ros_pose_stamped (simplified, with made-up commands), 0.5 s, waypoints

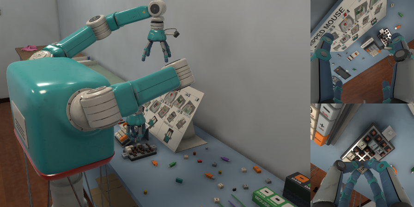R 338 32 79, 1 -1 -100, -10 -100 1, 12, tips 0 -12 123, 12 0 123, 0 13 123, -13 0 123. L 514 127 406, 0 0 -100, 0 -100 0, 126, tips 0 73 123, 73 0 123, 0 -73 123, -73 0 123. Base. Camera -262 -961 702, 54 76 -37, 82 -57 1
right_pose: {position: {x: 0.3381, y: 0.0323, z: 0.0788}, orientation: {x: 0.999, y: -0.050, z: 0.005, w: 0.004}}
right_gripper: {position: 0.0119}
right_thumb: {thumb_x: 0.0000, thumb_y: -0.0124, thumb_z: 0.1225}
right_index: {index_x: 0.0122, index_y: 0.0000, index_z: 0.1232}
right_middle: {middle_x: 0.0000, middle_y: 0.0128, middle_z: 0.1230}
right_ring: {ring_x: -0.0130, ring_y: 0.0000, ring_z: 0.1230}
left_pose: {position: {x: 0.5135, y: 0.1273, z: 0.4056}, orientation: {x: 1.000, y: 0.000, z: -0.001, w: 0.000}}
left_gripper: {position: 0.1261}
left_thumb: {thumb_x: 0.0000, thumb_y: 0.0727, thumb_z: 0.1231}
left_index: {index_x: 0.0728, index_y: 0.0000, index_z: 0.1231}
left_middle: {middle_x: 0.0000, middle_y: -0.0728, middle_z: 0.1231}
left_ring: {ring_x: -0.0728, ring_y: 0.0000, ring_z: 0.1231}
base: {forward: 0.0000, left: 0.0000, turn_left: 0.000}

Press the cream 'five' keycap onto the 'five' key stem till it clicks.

right_pose: {position: {x: 0.3421, y: 0.0350, z: 0.0466}, orientation: {x: 0.999, y: -0.050, z: 0.005, w: 0.003}}
right_gripper: {position: 0.0000}
right_thumb: {thumb_x: 0.0000, thumb_y: -0.0071, thumb_z: 0.1198}
right_index: {index_x: 0.0021, index_y: 0.0000, index_z: 0.1177}
right_middle: {middle_x: 0.0000, middle_y: 0.0031, middle_z: 0.1182}
right_ring: {ring_x: -0.0033, ring_y: 0.0000, ring_z: 0.1179}
left_pose: {position: {x: 0.5134, y: 0.1273, z: 0.4054}, orientation: {x: 1.000, y: 0.000, z: 0.000, w: 0.000}}
base: {forward: 0.0001, left: 0.0000, turn_left: -0.001}
